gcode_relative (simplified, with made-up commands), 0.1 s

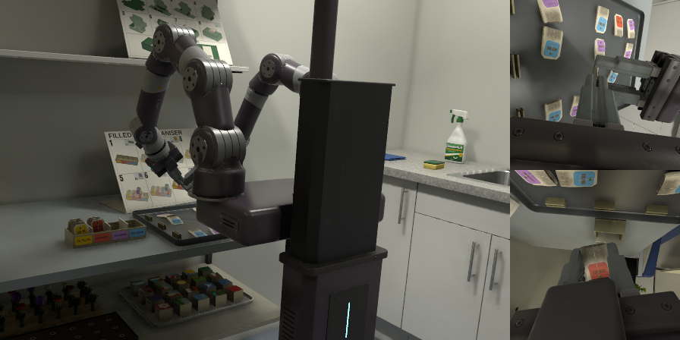R 463 49 133, 13 73 -67, -96 -6 -26, 31. L 454 85 161, 27 -64 -72, -12 -76 64, 1. Base. Camera -887 774 475, 79 -58 -18, -58 -81 5

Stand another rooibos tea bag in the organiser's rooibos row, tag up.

T1 G91 G1 X0.3 Y0.0 Z0.0 A0.0 B-0.2 C0.0 S49.8
T2 G91 G1 X0.0 Y0.0 Z0.0 A0.0 B0.0 C0.0 S0.5
